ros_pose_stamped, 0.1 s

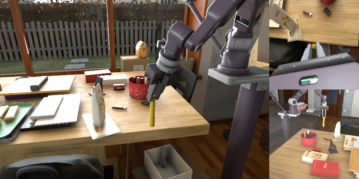R 502 84 940, 13 -44 -89, -96 -28 0, 20. Camera 696 666 1211, -19 -91 -37, -98 21 -1
pose: {position: {x: 0.5024, y: 0.0839, z: 0.9396}, orientation: {x: 0.777, y: -0.584, z: 0.187, w: 0.141}}
gripper: {position: 0.0196}

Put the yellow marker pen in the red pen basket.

pose: {position: {x: 0.5198, y: 0.0615, z: 0.9858}, orientation: {x: 0.789, y: -0.568, z: 0.189, w: 0.138}}
gripper: {position: 0.0000}
